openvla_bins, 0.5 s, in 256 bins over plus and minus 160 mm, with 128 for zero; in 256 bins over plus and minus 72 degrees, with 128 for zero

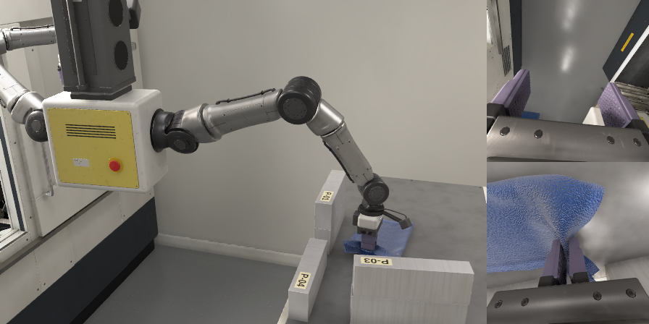R 362 236 1454, 2 94 34, -44 32 -84, 8. L -627 -307 1900, 3 93 37, 97 6 -24, 94. Camera 2082, -3 -93 -37

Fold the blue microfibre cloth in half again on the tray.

140 102 140 123 127 130 13 128 128 128 128 128 128 255
